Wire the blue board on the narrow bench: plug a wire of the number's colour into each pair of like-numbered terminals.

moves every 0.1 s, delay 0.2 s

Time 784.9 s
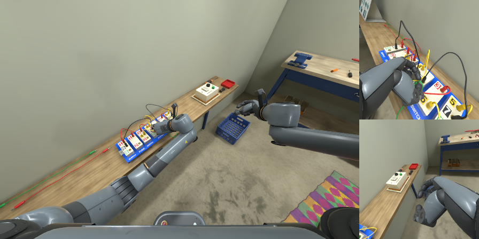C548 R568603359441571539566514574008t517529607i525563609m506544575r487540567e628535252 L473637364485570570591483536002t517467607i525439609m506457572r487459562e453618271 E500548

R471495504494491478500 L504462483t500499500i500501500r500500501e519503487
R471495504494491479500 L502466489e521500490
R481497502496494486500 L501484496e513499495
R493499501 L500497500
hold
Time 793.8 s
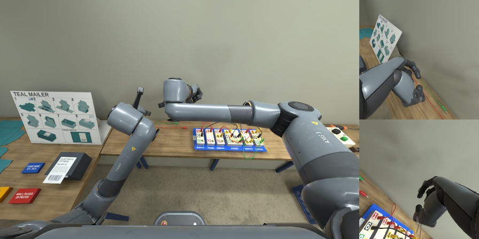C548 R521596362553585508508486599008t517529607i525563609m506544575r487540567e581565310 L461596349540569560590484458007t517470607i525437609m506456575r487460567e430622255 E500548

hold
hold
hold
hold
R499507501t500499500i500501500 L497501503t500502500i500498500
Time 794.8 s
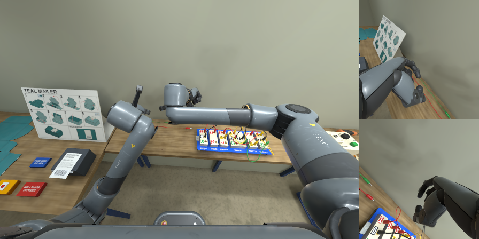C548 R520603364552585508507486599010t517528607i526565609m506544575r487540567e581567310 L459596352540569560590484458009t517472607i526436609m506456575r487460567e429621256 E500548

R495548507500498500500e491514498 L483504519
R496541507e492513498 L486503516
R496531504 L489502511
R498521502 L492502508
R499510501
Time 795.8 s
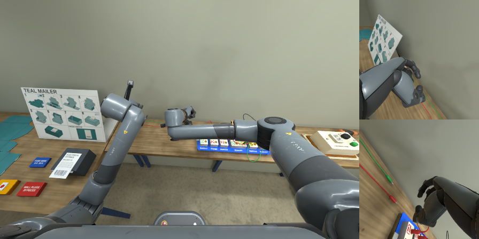C548 R517633368552585509505486599011t517528607i526565609m506544575r487540567e575578308 L448599363540569560590484458008t517471607i526436609m506456575r487460567e426620259 E500548

hold
hold
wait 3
R501500499
hold
hold
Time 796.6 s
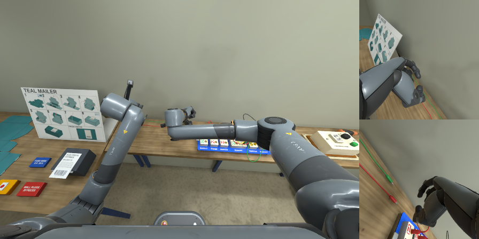C548 R517633368552585509505486599011t517528607i526565609m506544575r487540567e575578308 L448599363540569560589484458008t517471607i526436609m506456575r487460567e427620259 E500548

hold
R499505502500500497500
R498512504501500493500
R496522506502500489500
R495530508502501486500
R495536508502501487500
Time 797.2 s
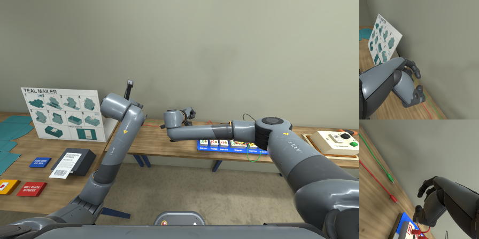C548 R517635368556582509505486599011t517528607i526565609m506544575r487540567e572579308 L448599363540569560590484458008t517471607i526436609m506456575r487460567e426620259 E500548

R496535506502500489500e467513496
R499529503502500494500
R500519501501500498500
R501510500
hold
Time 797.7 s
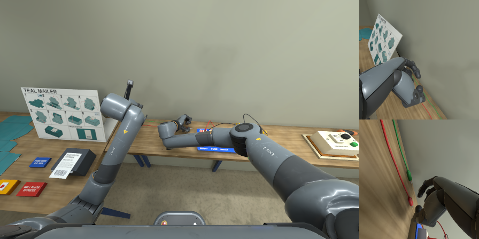C548 R516651372572568511503481598011t517528607i526565609m506544575r487540567e556586306 L448599363540569560590484459008t517471607i526436609m506456575r487460567e427620259 E500548

hold
hold
R500501500
R500502500
R500503500
R500503500
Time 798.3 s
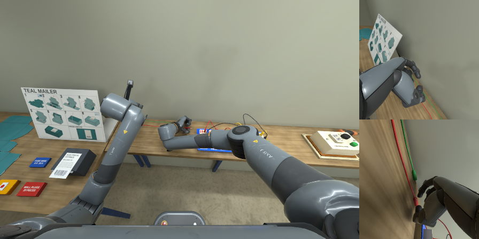C548 R516654372572568511503481598011t517528607i526565609m506544575r487540567e555587306 L448599363540569560589484458008t517471607i526436609m506456575r487460567e427620259 E500548

R500504499
R500504499
R500503500t500505500i499495500
R500502500
hold
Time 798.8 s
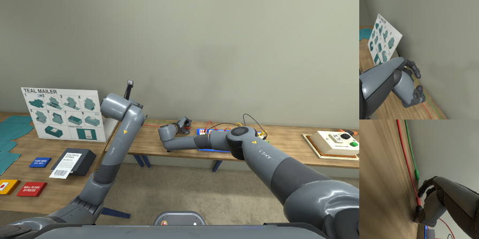C548 R516656372572568511503481598010t516528607i526565609m506544575r487540567e554588305 L448599363540569560589484458008t517471607i526436609m506456575r487460567e427620259 E500548

R500503499i500495500
R500504499
Rt500501500i499495500
Rt500502500i499495500
R500504498t500503500
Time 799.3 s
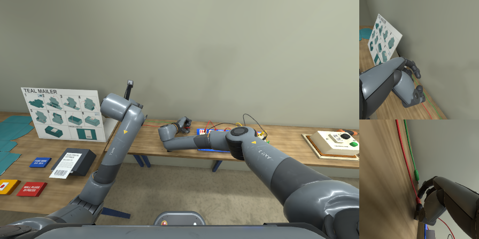C548 R516656372572568512503480598003t517533607i525560609m506544575r487540567e554588305 L448599364540569560589484458008t517471607i526436609m506456575r487460567e427620259 E500548

Rt500503500i499495500
R500504498t500504500i499495500
Rt501500499i500498499
Rt501503498i500496497m500500498r500500498
Rt502507496i500492495m500500497r500500497
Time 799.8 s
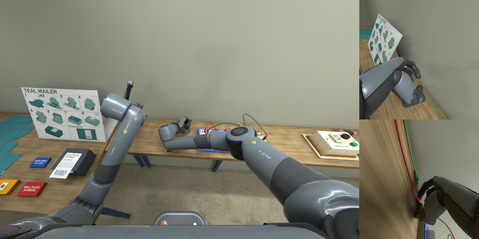C548 R516656373572568512503480598000t517535608i525558609m506544575r487540567e554588305 L448599364540569560589484458008t517471607i526436609m506456575r487460567e427620259 E500548

R500503498m500500497r500500497
Rt501508496m500500497r500500497
Ri499492496m500500497r500500497
Rm500500497r500500497
Rm500500497r500500497
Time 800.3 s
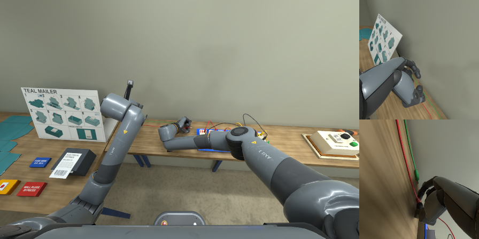C548 R516656372572568511503480598000t517536607i525557608m506544572r487540563e554588305 L448599363540569560589484458008t517471607i526436609m506456575r487460567e427620259 E500548

hold
Rm500500497r500501497
R500498499t504514493i499486492m500500497r500501498 L500501501499501502500
R500491499t505522487i498479486r500501499 L499503501498503504500
R500483500502502504500m500501498r500501499 L498506502498505507500
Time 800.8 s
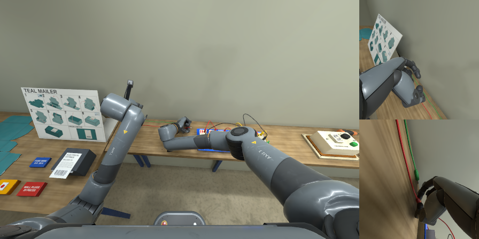C548 R516656372572568511503480598000t516536607i525557608m506544567r487541559e554588305 L448599364540569560589484458008t517471607i526436609m506456575r487460567e427620259 E500548

R500479499506506510500t505520489i499482488m500501498r500501498 L497508503497508510500
R500482498508509516500t505515492i499485491m500500497 L497510504495510513500e483492504
R501489497509511518500t504512494i499488493m500501498r500501498 L497511504495511515500e481490505
R501494497510512519500r500501499 L497512505495511516500
R500495496510512520500r500501500 L497512505494512516500
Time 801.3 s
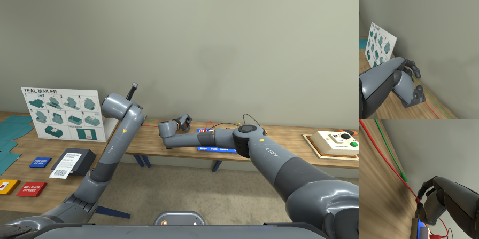C548 R515648371563577511513475596000t516536608i525556609m506545563r486542556e560586306 L447603365535578551586494449008t517471607i526436609m506456575r487460567e421617260 E500548

R501495496510511520500m500500501r500500501 L497512505494512516500
R501496496510511519500e515506493 L497512504495512515500
R501496496510512519500e514506493 L497512504495512515500
R501496496510512520500 L497512505495512516500
R500497496510511520500 L497512505494512516500
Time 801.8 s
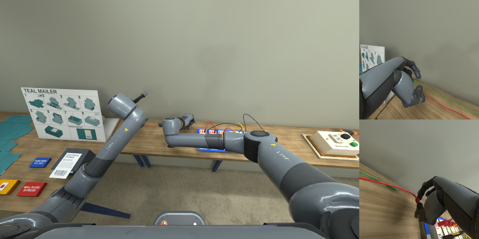C548 R514646370534593516543470585000t516536608i525556609m506545563r486543556e568590303 L445610367520591536572511431008t517471607i526436609m506456575r487460567e413612263 E500548

R501497496510511520500 L498512504494512515500
R501497496510512519500 L498513504495512515500
R501497496510512519500 L497513504495512516500
R499497495511511520500e510511487 L497513504495511516500
R500497495511511520500e510510487 L498513504494511515500
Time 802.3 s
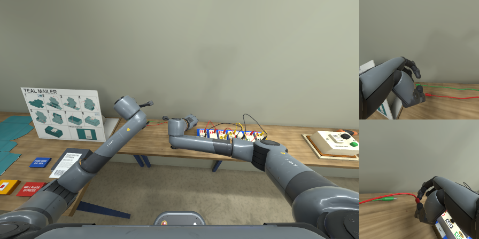C548 R514644368503596529571478567000t516536608i525556609m506545563r486543556e576596297 L443617369498597523550521416008t517471607i526436609m506456575r487460567e407607266 E500548

R500498494510512520500 L498513505494512515500
R499498492510512519500 L498513504495512515500e492489507
R494498486510511519500t504514492i499487492 L497514504495512516500
R489498478510511519500i499488492e499523473 L497514503494512516500
R485499470508509517500i499487492e492529465 L498513503495511515500
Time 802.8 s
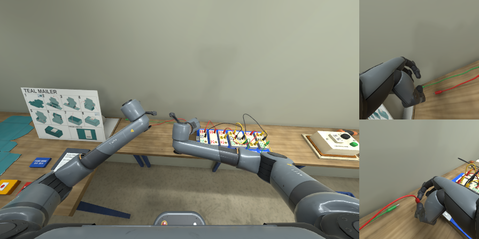C548 R513642366477585548588497547000t516536608i525556609m506545563r486543556e580603289 L440625371474595516523522405008t517471607i526436609m506456575r487460567e403602270 E500548

R483500464506507512500e486530462 L498512503495510513500
R484500467504504506500t505516491i499485490e483525466 L498509502496509511500
R488500475t504514492i499487492e484518473 L498508501497507509500
R492500485i499488492e489511482 L499505502498505505500
Rt504513493i499489493 L500503501499502502500
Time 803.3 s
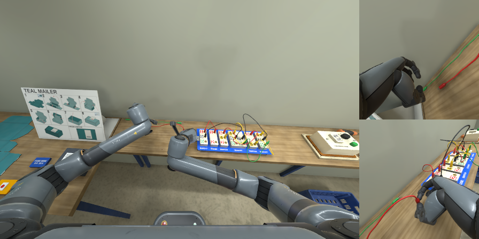C548 R505641351465570562593516534000t516536608i525556609m506545563r486543556e576616272 L438631372453587514499515401008t517471607i526436609m506456575r487460567e402598273 E500548

hold
hold
hold
L500499500
hold
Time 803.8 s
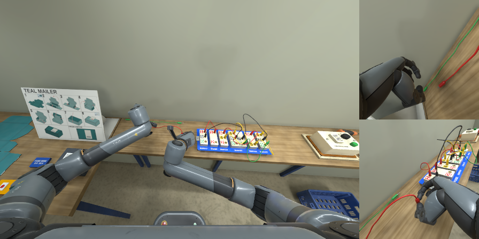C548 R504641347465570562593516534000t516536608i525556609m506545563r486543556e573619267 L438633373449585514494513401008t517471607i526436609m506456575r487460567e402597273 E500548

L501499500
L501499500
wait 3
L499505501501501503500t500502500i500499500
L498512503502502506500
L496522505504503510500i500499500
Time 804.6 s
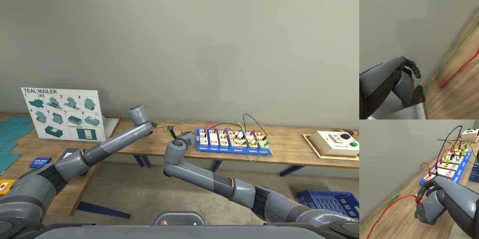C548 R504641347465570562593516534000t516536608i525556609m506545563r486543556e574619267 L438632373449585514494514401008t517471607i526436609m506456575r487460567e402597274 E500548

L494530506505504513500
L494537506504504513500
L495537505504503511500
L498530503503502507500e508505502
L499520501
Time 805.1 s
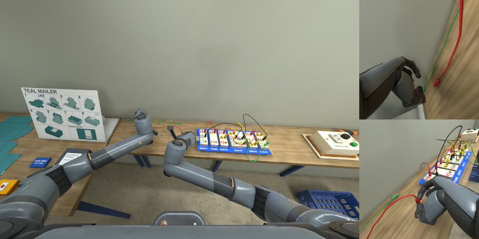C548 R504641347465570562593516534000t516536608i525556609m506545563r486543556e574619267 L435644376435573522486518403011t517473607i526435609m506456575r487460567e405600274 E500548

L500509500
L500504499
hold
hold
hold
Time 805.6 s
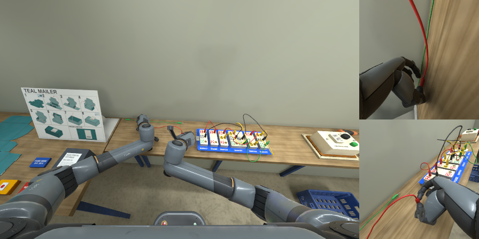C548 R504641347465570562593516534000t516536608i525556609m506545563r486543556e574619267 L435654377431568525483519403011t517473607i526435609m506456575r487460567e407602274 E500548

L500501500
L500503500
L500504500
L500505500
L500505500
L500506499t501498500i500503500
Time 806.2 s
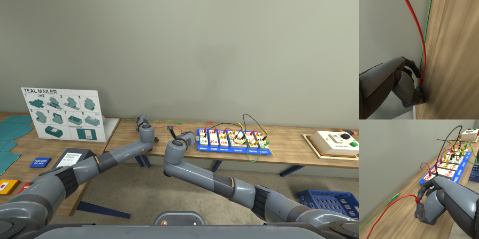C548 R504641347465570562593516534000t516536608i525556609m506545563r486543556e574619267 L435655377431568525483519403011t517473607i526435609m506456575r487460567e408602274 E500548

Lt501495501i500505500
hold
Li500505500
Lt500498500i499505500
L499505498i499505500
